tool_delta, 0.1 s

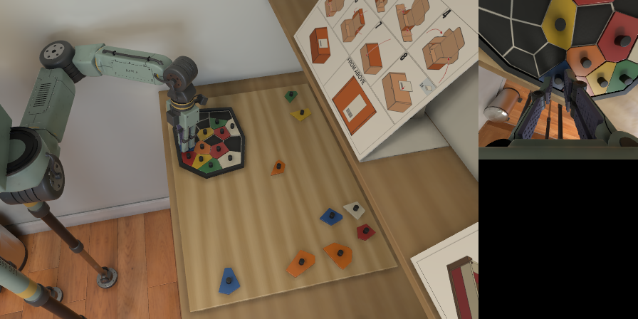R -168 815 688, -8 99 -8, 71 0 -71, 19. Base. Camera 859, 0 80 61, 100 0 0

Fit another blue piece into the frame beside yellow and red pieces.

R500502480 B500500500
